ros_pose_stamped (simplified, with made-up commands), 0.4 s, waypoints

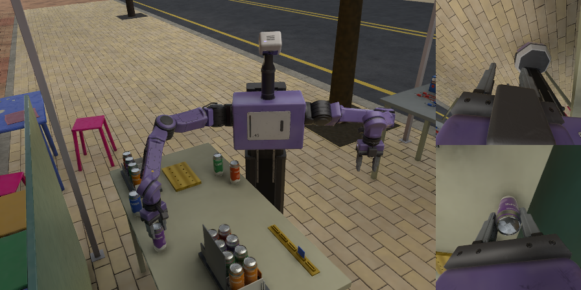R 592 -459 100, 0 1 -100, 80 -60 0, 49. L 351 391 227, 0 0 -100, -6 -100 0, 53. Base. Camera 1597 -98 1057, -87 -9 -49, -7 100 -6
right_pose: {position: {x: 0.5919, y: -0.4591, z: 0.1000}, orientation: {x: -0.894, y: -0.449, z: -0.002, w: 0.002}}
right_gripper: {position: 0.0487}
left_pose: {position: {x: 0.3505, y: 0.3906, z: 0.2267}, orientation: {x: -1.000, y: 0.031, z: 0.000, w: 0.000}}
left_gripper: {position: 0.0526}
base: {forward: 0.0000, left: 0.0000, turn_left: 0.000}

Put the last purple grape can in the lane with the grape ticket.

right_pose: {position: {x: 0.5921, y: -0.4593, z: 0.1129}, orientation: {x: -0.894, y: -0.448, z: -0.003, w: 0.001}}
right_gripper: {position: 0.0408}
left_pose: {position: {x: 0.3499, y: 0.3908, z: 0.2272}, orientation: {x: -1.000, y: 0.030, z: 0.000, w: 0.000}}
base: {forward: 0.0000, left: 0.0000, turn_left: 0.001}
